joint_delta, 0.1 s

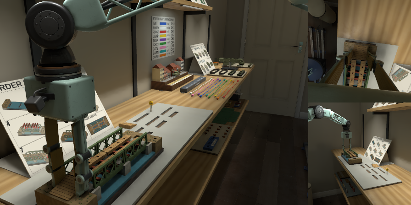R joints -37 67 43 0 69 -52, 886 649 93, 0 1 -100, 100 -1 0, 57. Torso joints 163. Camera 490 1019 430, 42 -86 -29, -90 -44 0

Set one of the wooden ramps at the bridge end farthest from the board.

R500505489501511499515
